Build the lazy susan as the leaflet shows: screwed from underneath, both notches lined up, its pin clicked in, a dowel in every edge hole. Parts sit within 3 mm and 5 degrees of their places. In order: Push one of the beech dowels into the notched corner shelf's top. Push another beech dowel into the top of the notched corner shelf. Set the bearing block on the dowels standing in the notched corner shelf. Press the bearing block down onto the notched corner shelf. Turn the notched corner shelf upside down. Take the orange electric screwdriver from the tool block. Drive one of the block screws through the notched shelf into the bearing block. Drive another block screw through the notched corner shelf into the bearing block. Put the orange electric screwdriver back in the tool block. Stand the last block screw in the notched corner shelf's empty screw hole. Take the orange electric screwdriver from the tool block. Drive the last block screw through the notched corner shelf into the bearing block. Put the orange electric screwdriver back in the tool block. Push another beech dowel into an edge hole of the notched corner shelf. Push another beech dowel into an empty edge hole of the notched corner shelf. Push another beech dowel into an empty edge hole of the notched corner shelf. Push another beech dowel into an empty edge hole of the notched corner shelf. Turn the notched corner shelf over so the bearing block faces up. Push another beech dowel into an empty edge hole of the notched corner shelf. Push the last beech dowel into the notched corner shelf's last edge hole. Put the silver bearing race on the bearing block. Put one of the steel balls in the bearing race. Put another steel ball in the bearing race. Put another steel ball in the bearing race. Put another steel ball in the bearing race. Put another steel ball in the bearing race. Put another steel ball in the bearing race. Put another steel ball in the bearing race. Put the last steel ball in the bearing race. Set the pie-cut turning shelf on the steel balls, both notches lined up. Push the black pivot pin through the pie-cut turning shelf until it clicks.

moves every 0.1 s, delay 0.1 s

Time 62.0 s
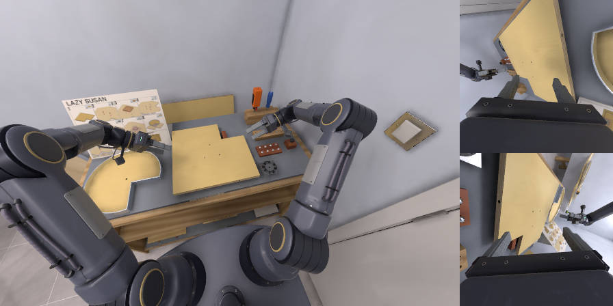C552 R523633380415548478469421448106e574565326 L431632355572567519431565533070e414551285 E486552

R495492480534481507463 L506488480526529515460
R496492481533481507500 L506487480525530515460
R496492481533481508500 L505487480524531515460
R496492481533481508500 L506487481523531515460
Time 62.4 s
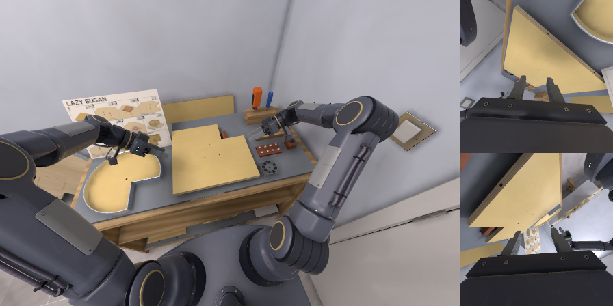C552 R521630372415549479497455411062e578560320 L433627347563576516446527580035e415543274 E486552

R496492481533481507500 L506487481521532514470
R496491480534480507500 L506487480521534514500
R498490481534480506500 L505488480520534514500
R502489482533480503500 L505487480519534513500
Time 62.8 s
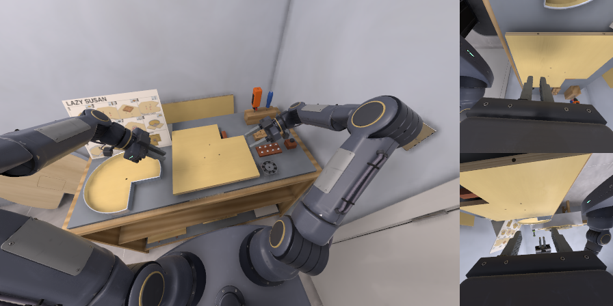C552 R520626364416550479527505404062e581555313 L436622339553584514490490599007e417539263 E486552

R508488483532479498500 L505487481517534512500
R513485485532479493500 L505488482515532512500
R518483487531478489500 L504491485512527510500
R521483487528477486500 L503494489507518506500
